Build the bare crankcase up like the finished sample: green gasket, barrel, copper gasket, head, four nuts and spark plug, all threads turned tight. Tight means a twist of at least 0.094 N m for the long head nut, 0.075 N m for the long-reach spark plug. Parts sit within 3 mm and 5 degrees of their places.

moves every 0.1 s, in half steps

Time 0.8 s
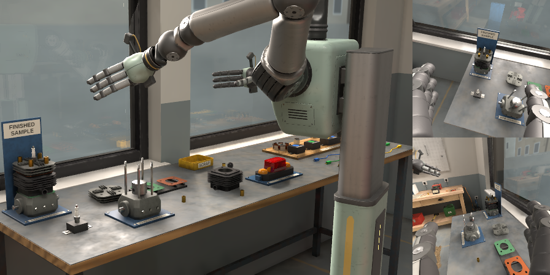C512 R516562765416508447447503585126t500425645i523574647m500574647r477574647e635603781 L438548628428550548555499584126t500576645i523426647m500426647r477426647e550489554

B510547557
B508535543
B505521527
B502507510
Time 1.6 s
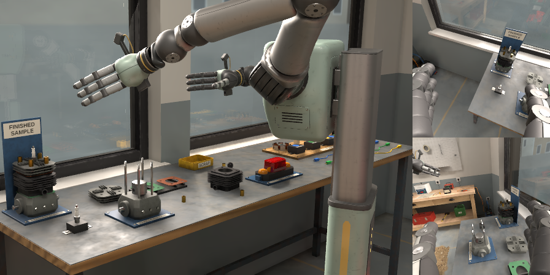C512 R498562747422508438438503578126t500425645i523574647m500574647r477574647e608604773 L437547602422549540545500589126t500576645i523426647m500426647r477426647e555489537

hold
hold
hold
hold
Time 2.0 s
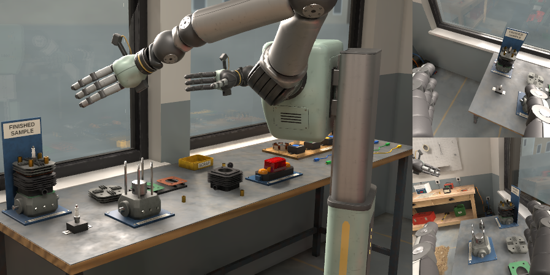C512 R498562746422508438438503578126t500425645i523574647m500574647r477574647e608603773 L436548601423549540545500589126t500576645i523426647m500426647r477426647e555489536

hold
hold
R499500496
R495500491503498500500
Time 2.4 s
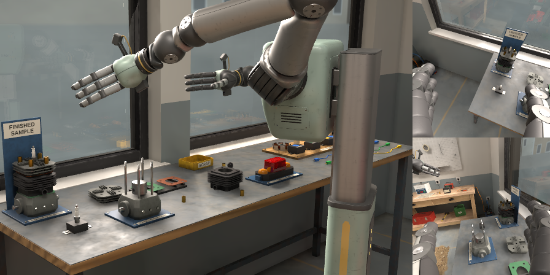C512 R497562746422508438438503578126t500425645i523574647m500574647r477574647e608604772 L436548601423549540545500589126t500576645i523426647m500426647r477426647e555489536

R493500485504496502500
R489502480506496501500
R484506474508496501500
R482508468510494503500e471500508
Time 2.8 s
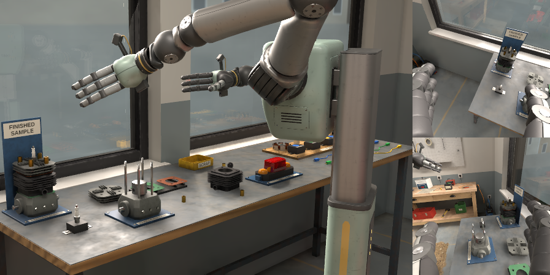C512 R494564741424511436435498576126t500425645i523574647m500574647r477574647e605603774 L436548601423549540545500589126t500576645i523426647m500426647r477426647e555489536

R479508461512492503500e465500507
R477510455514490502500e462494513
R476514450515488503500
R476518448518488503500
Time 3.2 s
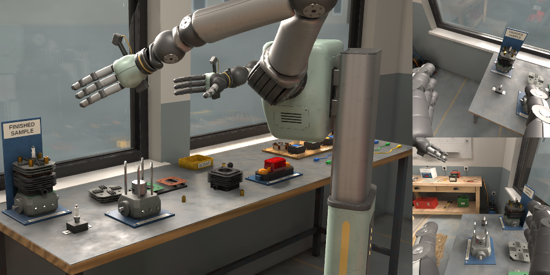C512 R489567731430516431429489570126t500425645i523574647m500574647r477574647e597602777 L436548601423549540545500589126t500576645i523426647m500426647r477426647e555489536

R478520443521488504500
R480522439524486504500
R479526435527484504500e449480520
R482532435529484505500e451474522
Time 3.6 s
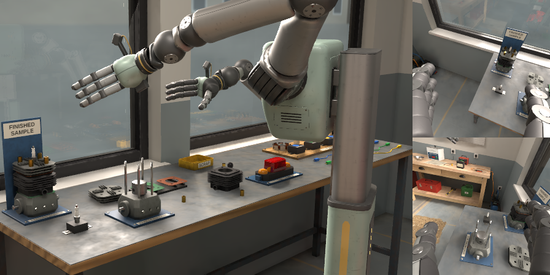C512 R484573718437527428423475558126t500425645i523574647m500574647r477574647e587599780 L436548601423549539545500589126t500576645i523426647m500426647r477426647e555489536

R486538437532484505500e449472520
R491542441533482507500e451470519
R495546445535482505500e451468519
R497550451538484506500e453464517
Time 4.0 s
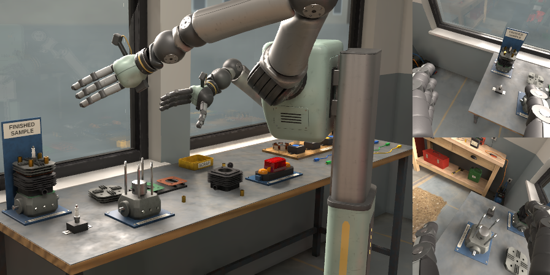C512 R482583706445544429418459539126t500425645i523574647m500574647r477574647e577592784 L436548601423549539545500589126t500576645i523426647m500426647r477426647e555489536

R500554459539482507500e453460517
R504560466541482506500e455458518
R507564477542482505500e456456515
R510564487543480506500e460454514
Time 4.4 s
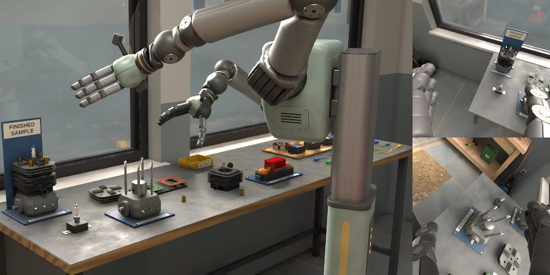C512 R482597700452562438416447512126t500425645i523574647m500574647r477574647e567583788 L436548601423549539545500589126t500576645i523426647m500426647r477426647e555489536

R512566498545482508500e466452515
R513566510546482507500e468452515
R515564522545482505500e472452512
R515562529544484503500e474452513
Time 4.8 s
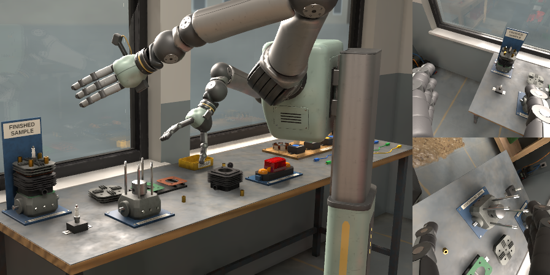C512 R485612703456578455419444482126t500425645i523574647m500574647r477574647e561573791 L436548601423549540545500589126t500576645i523426647m500426647r477426647e555489536

R516560539544484503500e478452510
R516552546541484503500e482452509
R516548552540486502500e485456510
R517542556538486503500e489460506
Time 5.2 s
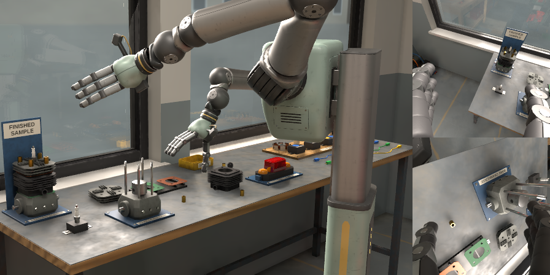C512 R488623714458587476424451457126t500425645i523574647m500574647r477574647e557563793 L436548601423549540545500589126t500576645i523426647m500426647r477426647e555489536

R516536559537488501500e489460506
R516532559534488501500e492460506
R515526557531490501500e494464505
R515520554528492500500e495468504
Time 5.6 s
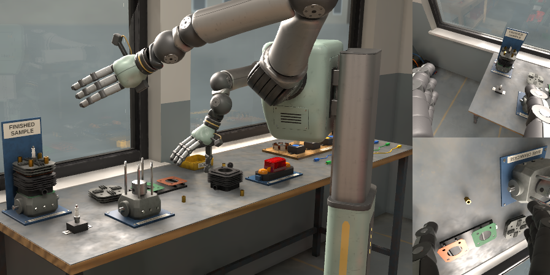C512 R491630727458591494429463440126t500425645i523574647m500574647r477574647e556555795 L436548601423549540545500589126t500576645i523426647m500426647r477426647e555489536

R514516550526492500500e497472502
R513514546522492498500e498476501
R511510542519494498500e500478503
R509506534517496499500e494486499
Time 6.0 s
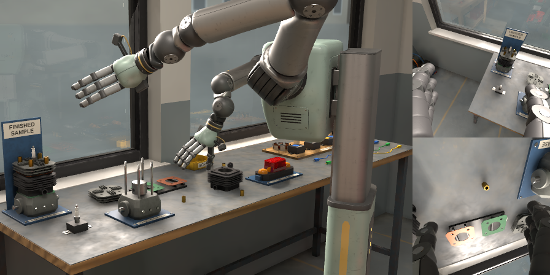C512 R493633737459591506432474431126t500425645i523574647m500574647r477574647e556549796 L436548601423549540545500589126t500576645i523426647m500426647r477426647e555489536

R507504525513496500500e496486498
R505504516507498499500e499490498
R503500510504500499500
hold
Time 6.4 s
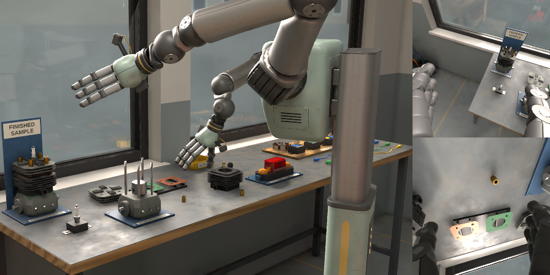C512 R494634741459591510433478429126t500425645i523574647m500574647r477574647e556547796 L436548601423549540545500589126t500576645i523426647m500426647r477426647e555489536

hold
hold
R503498500
R494500502t500503500i500497500m500497500r500497500
R477504506500500497500t500505500i500495500m500495500r500495500
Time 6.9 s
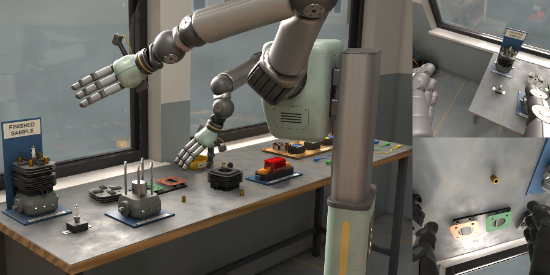C512 R493634741460591510433479429126t500426645i523572647m500572647r477572647e556547796 L436548601423549540545500589126t500576645i523426647m500426647r477426647e555489536

R455508511499500496500
R431508517498500494500t500504500i500496500m500496500r500496500
R412508521497500490500t500503500i500496500m500496500r500496500
R400510526497500487500t500501500i500499500m500499500r500499500e439492469
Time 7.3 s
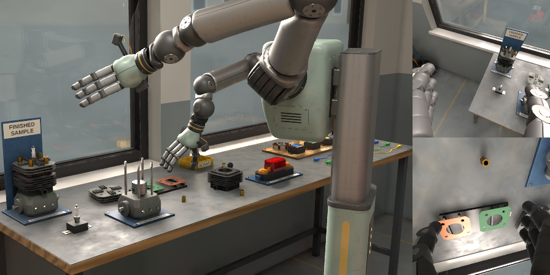C512 R476637745466594509432482429117t500431645i523566647m500566647r477566647e549548792 L436548601423549539545500589126t500576645i523426647m500426647r477426647e555489536

R394512528496498483500t500510502i500495501m500495501r500495501
R400518526494498477500t500500499i500500499m500500499r500500499e415490442
R411526523492500471500t500503501i500498500m500498500r500498500e404484425
R434532517493502469500t500496498i500502499m500502499r500502499e406484414
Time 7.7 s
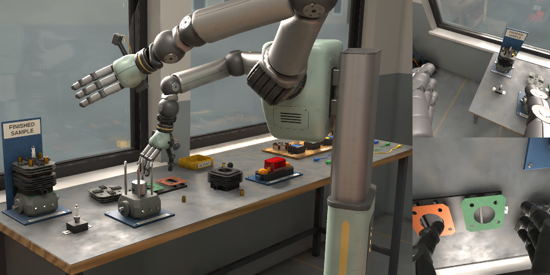C512 R456642750485599504430492429113t500434646i523564647m500564647r477564647e531545780 L436548601423549539545500589126t500576645i523426647m500426647r477426647e555489536

R453536515493502469500t500499499i500501500m500501500r500501500e412498406
R466536512494500477500t500499499e427508412
R483532508497500487500e458510438
R495524504
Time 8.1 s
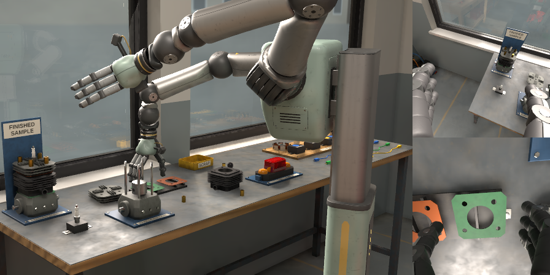C512 R450650752500600500429500429115t500433645i523566647m500566647r477566647e517545763 L436548601423549540545500589126t500576645i523426647m500426647r477426647e555489537

hold
R504502502
hold
hold
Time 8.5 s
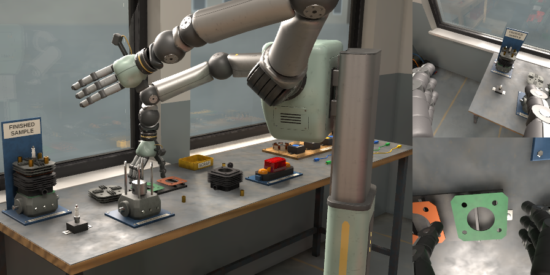C512 R450651752500600500429500429115t500433645i523566647m500566647r477566647e516546762 L436548601423549540545500589126t500576645i523426647m500426647r477426647e556489537

hold
hold
R506498501
hold
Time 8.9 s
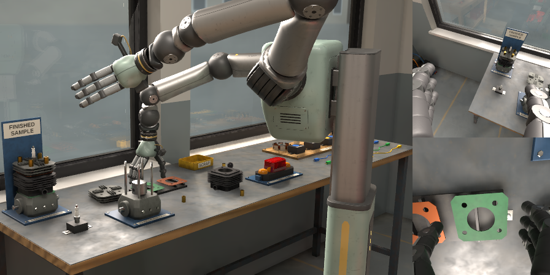C512 R450651752500600501429500429115t500433645i523566647m500566647r477566647e516546763 L436548601423549540545500589126t500576645i523426647m500426647r477426647e555489537

hold
hold
R501512502
R501528502
R503536500
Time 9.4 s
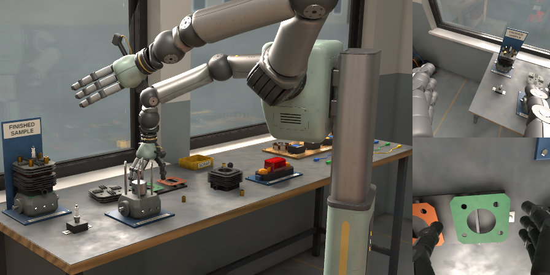C512 R450654752500600500429500429115t500433645i523566647m500566647r477566647e516548762 L436548601423549540545500589126t500576645i523426647m500426647r477426647e555489537

R500532500t500502500i500499500m500499500r500499500
R502524499498500501500
R503514500t500506501i500498500m500498500r500498500
Rt500501500i500498500m500498500r500498500
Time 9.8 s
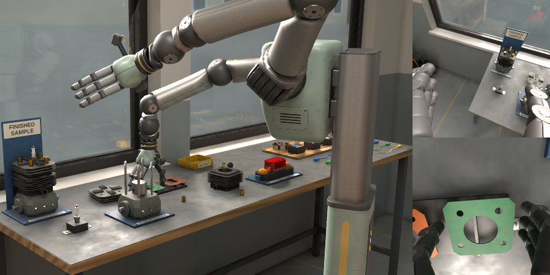C512 R450660752500600500429500429112t500435645i523564647m500564647r477564647e516552760 L436548601423549540545500589126t500576645i523426647m500426647r477426647e555489537

R503500500t500502500i500499500m500499500r500499500
Rt500499500
Rt500502500i500496500m500496500r500496500
Rt500506500i500493500m500493500r500493500
Rt500509500i500490500m500490500r500490500
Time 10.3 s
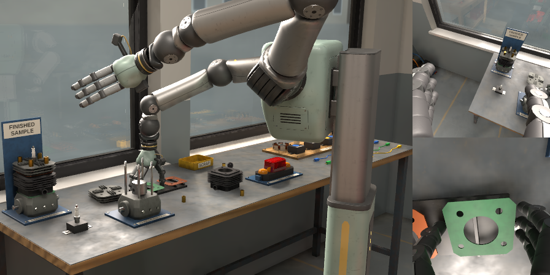C512 R450660752500600500429500429102t500439645i523559647m500559647r477559647e516552760 L436548601423549540545500589126t500576645i523426647m500426647r477426647e556489537

Rt500504500i500501500m500501500r500501500
Rt500502500i500500501m500500501r500500501
Rt500503500
Rt500503501i500497500m500497500r500497500
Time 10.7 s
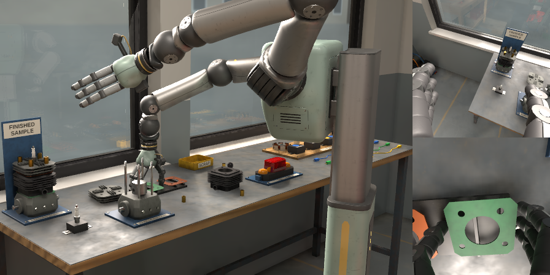C512 R450660752500600500429500429098t500442645i523558647m500558647r477558647e516552760 L436548601423549540545500589126t500576645i523426647m500426647r477426647e555489537

hold
Rt500503501i500497500m500497500
Rt500504500m500498500r500498500
R503496500i500498500
R503480500t500505500m500498500r500498500
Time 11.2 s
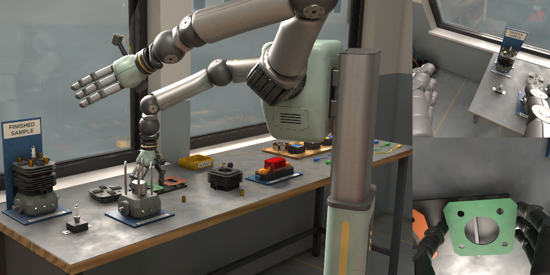C512 R450660752500600500429500429097t500442646i523557647m500557647r477557647e516552760 L436548601423549540545500589126t500576645i523426647m500426647r477426647e555489537

R503460500501502502500i500497500m500497500r500497500
R505438496504502512500
R507424492506500523500
R507414489509498537500
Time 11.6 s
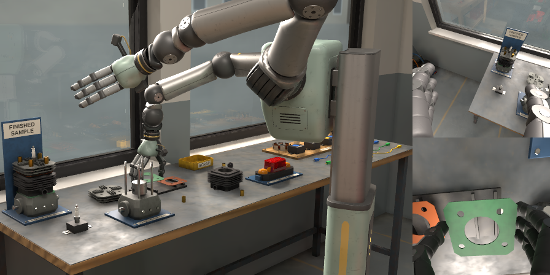C512 R450648752491600503429495430096t500442645i523556647m500556647r477556647e521544770 L436548601423549540545500589126t500576645i523426647m500426647r477426647e556489537

R508414484510498548500
R506410469510500551500
R505400452506500546500
R502400435501498533500e520466515
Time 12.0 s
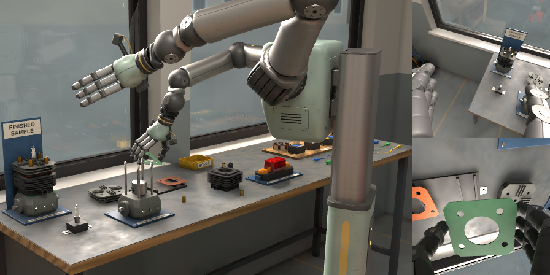C512 R450628746457590509434476429096t500442645i523556647m500556647r477556647e535537783 L436548601423549540545500589126t500576645i523426647m500426647r477426647e555489536

R498412420496498514500e490458488
R495428407491498502500e465462466
R492444394489498493500e450472450
R491464392490498478500e433474426
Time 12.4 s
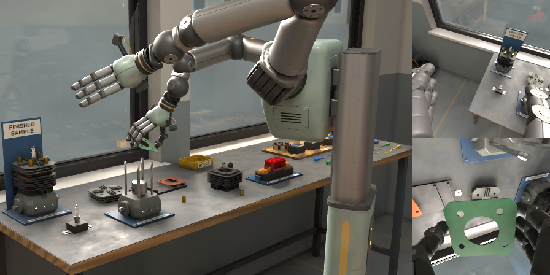C512 R449612727452588504436469429096t500442645i523556647m500556647r477556647e529529778 L436548601423549540545500589126t500576645i523426647m500426647r477426647e555489536

R487478385491498453500e409466383
R488494389495498440500e405452343
R490508395499500442500e419452322
R494516415501502456500e444474340
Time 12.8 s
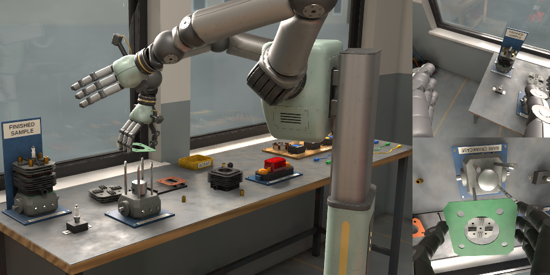C512 R447611703489599500429492430096t500442645i523556647m500556647r477556647e511520747 L436548601423550539545500589126t500576645i523426647m500426647r477426647e555489536

R496518444500500477500e468494393
R500516474499500493500
R505508493
R506502501
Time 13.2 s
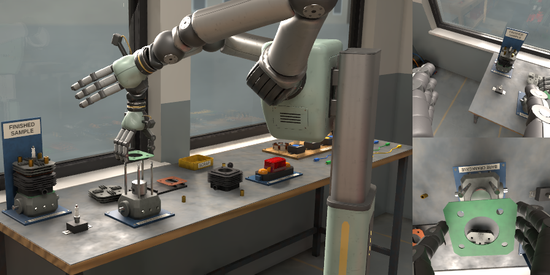C512 R446614694500600500429500430096t500442645i523556647m500556647r477556647e507519732 L436548601423549540545500589126t500576645i523426647m500426647r477426647e555489536

hold
hold
hold
R512506490502498499500
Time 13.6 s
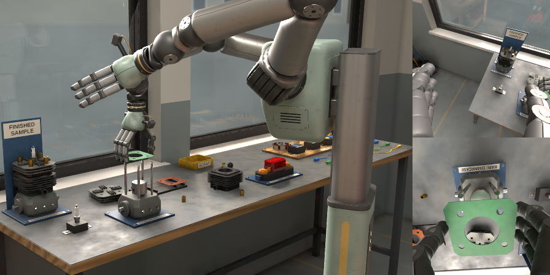C512 R446614694500600500429500430096t500442645i523556647m500556647r477556647e507519732 L436548601423549540545500589126t500576645i523426647m500426647r477426647e555489536

R525512480
R523512481502498499500
R512508490
R506506495
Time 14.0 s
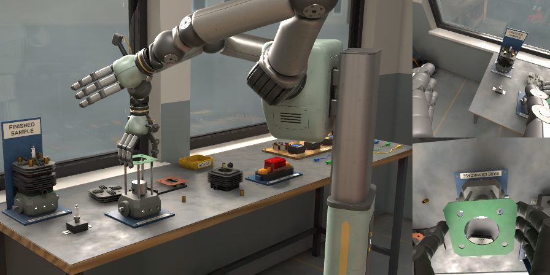C512 R450616690501600501430502429096t500442645i523556647m500556647r477556647e506521731 L436548601423549540545500589126t500576645i523426647m500426647r477426647e555489536

hold
hold
R504498502
hold
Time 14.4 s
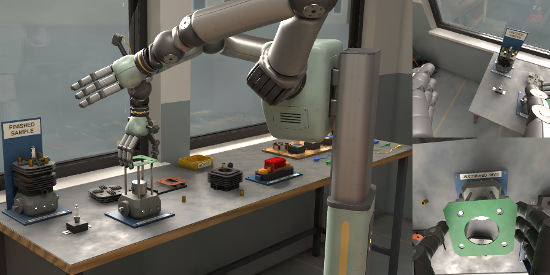C512 R450617690501600501430502429096t500442645i523556647m500556647r477556647e506521731 L436548601423549540545500589126t500576645i523426647m500426647r477426647e555489536

R504502502
R504506502
R504510502
R504514502
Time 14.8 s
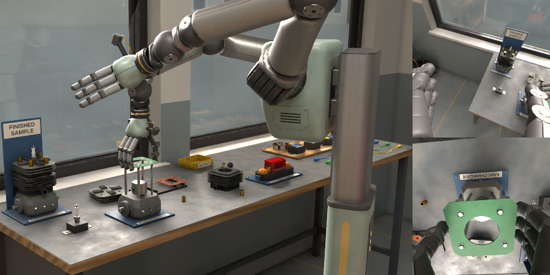C512 R450619690501600501430502429096t500442645i523556647m500556647r477556647e506522731 L436548601423549540545500589126t500576645i523426647m500426647r477426647e555489536

R502522503
R502532503
R503538500
R503540500
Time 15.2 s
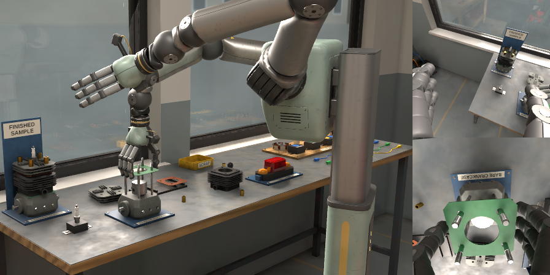C512 R450626690501600501430502429096t500442645i523556647m500556647r477556647e505526731 L436548601423549540545500589126t500576645i523426647m500426647r477426647e555489536

R503538500
R504536502
R503528500498502501500
R503520500t500503500i500498500m500498500
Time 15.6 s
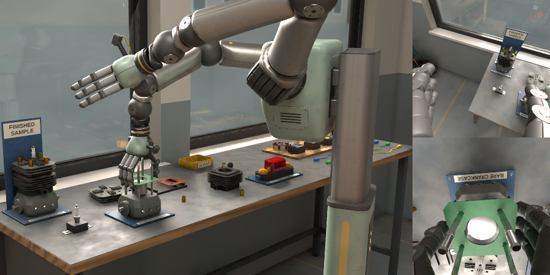C512 R450634690501600501429501430096t500442645i523556647m500556647r477556647e504531731 L436548601423549540545500589126t500576645i523426647m500426647r477426647e555489536

R501508502500500500500t500501500i500499500m500499500r500499500
Rt500499500i500501500m500501500r500501500
hold
R504498502t500499500i500502500m500502500r500502500
Rt500499500
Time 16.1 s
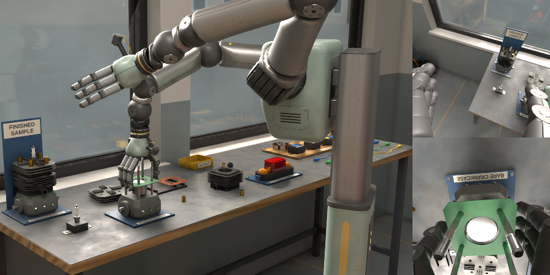C512 R450634690501600501429502429099t500441645i523557647m500557647r477557647e504532730 L436548601423549540545500589126t500576645i523426647m500426647r477426647e555489536

Rt500497500i500503500m500503500r500503500
Rt500493500i500507500m500507500r500507500
Rt500493500i500507500m500507500r500507500
hold
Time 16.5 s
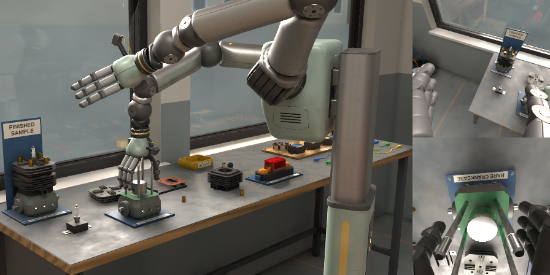C512 R450634691501600501429502429110t500435645i523563647m500563647r477563647e504532730 L436548601423549540545500589126t500576645i523426647m500426647r477426647e555489536

hold
hold
hold
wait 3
R503478500e502484499
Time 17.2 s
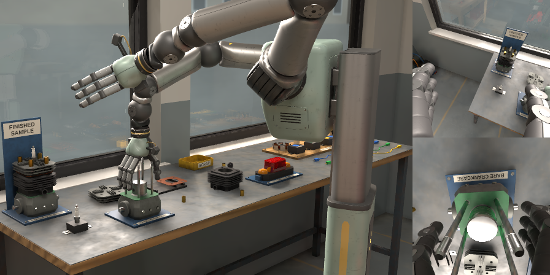C512 R450634691501600501429502429114t500433645i523565647m500565647r477565647e504532730 L436548601423549540545500589126t500576645i523426647m500426647r477426647e555489536

R504456502t500498500i500502500m500502500r500502500e504468502
R508434507499494506500t500495500i500506500m500506500r500506500
R516424513497484510500t500494501i500507500m500509500r500509500
R531422532499466521500t500494500i500507500
